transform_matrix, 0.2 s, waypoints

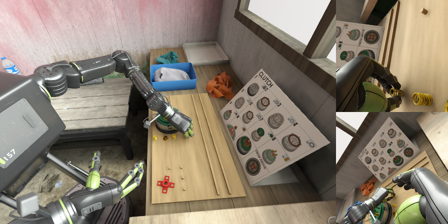R 430 28 1077, -19 97 -11, 96 16 -24, 96, tips 15 -12 123, 21 106 124, 4 106 125, -13 107 122, -28 104 102. L 540 362 835, 30 32 -90, -88 47 -13, 8, tips 14 -34 125, 24 -58 126, 7 -58 125, -9 -40 61, -21 -40 55. Base. Camera 648 -151 1477, -26 68 -69, 95 32 -4
right matrix: 0.215 0.957 -0.194 0.430 0.156 0.162 0.974 0.028 0.964 -0.240 -0.115 1.077; gripper: 0.096; thumb: 0.015 -0.012 0.123; index: 0.021 0.106 0.124; middle: 0.004 0.106 0.125; ring: -0.013 0.107 0.122; little: -0.028 0.104 0.102
left matrix: -0.381 -0.876 0.298 0.540 -0.826 0.467 0.316 0.362 -0.416 -0.125 -0.901 0.835; gripper: 0.008; thumb: 0.014 -0.034 0.125; index: 0.024 -0.058 0.126; middle: 0.007 -0.058 0.125; ring: -0.009 -0.040 0.061; little: -0.021 -0.040 0.055
base: 0.000 0.000 0.000

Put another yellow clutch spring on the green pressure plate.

right matrix: 0.214 0.957 -0.194 0.430 0.155 0.163 0.974 0.028 0.964 -0.239 -0.114 1.077
left matrix: -0.373 -0.879 0.297 0.539 -0.829 0.459 0.320 0.363 -0.418 -0.126 -0.900 0.871; gripper: 0.000; thumb: 0.016 -0.042 0.122; index: 0.023 -0.053 0.125; middle: 0.006 -0.055 0.124; ring: -0.011 -0.041 0.060; little: -0.021 -0.041 0.054
